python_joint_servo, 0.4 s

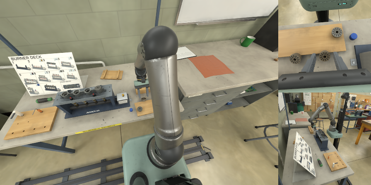R joints -10 27 -8 113 4 70 -2, 398 19 58, -50 -2 -87, -3 100 -1, 49. Torso joints 431. Base. Camera 5 135 635, 59 -12 -80, -20 -98 0
arm.servo_j([-0.166, 0.478, -0.144, 1.965, 0.062, 1.223, -0.040])
arm.gripper.move(0.049)
torso.move(0.431)
base.move(0.000, 0.000, 0.000)

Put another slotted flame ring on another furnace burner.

arm.servo_j([-0.167, 0.526, -0.140, 1.983, 0.063, 1.144, -0.036])
